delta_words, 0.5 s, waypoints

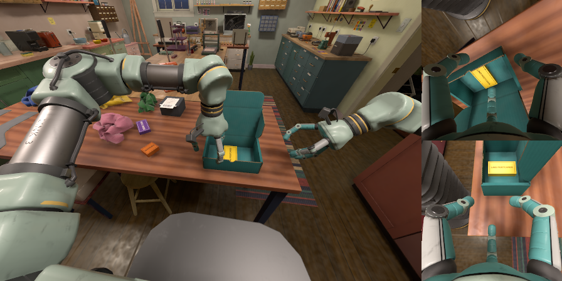R 281 347 331, -74 67 8, 43 38 82, 71, tips 0 -43 146, 38 22 146, -38 22 147. L 2 352 334, 0 100 0, -99 0 11, 88, tips 0 52 147, 45 -26 146, -45 -26 147. Base. Camera 470, 0 68 73, 100 0 0

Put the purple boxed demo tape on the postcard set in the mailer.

R right 0 tipaway 0 open 1t500500500i500500500m500500500 L left 166 up 5 away 95 tipaway 6 cw 17 tipleft 9t500501500i501500501m500500500 B500500500
